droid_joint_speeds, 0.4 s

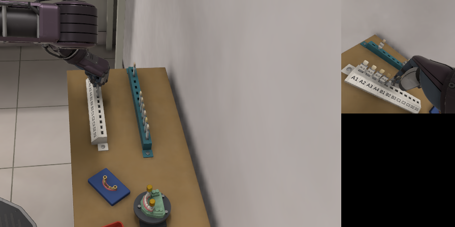R joints 87 12 -128 104 -142 77 -46, 480 -18 79, 6 0 -100, 94 -33 6, 0, tips 13 30 105, 14 42 105, 5 37 53, -8 35 47, -18 34 43. Torso joints 828. Base. Camera 215 -922 908, 35 62 -70, 92 -38 12

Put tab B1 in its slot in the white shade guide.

[-0.04, 0.02, 0.00, -0.05, 0.00, -0.09, -0.03, 1.00, 0.000, 0.000, 0.000, -0.002, 0.003, 0.001, 0.000, 0.002, -0.003, 0.000, 0.000, 0.000, -0.001, 0.002, -0.003, 0.000, 0.000, 0.000, 0.000]
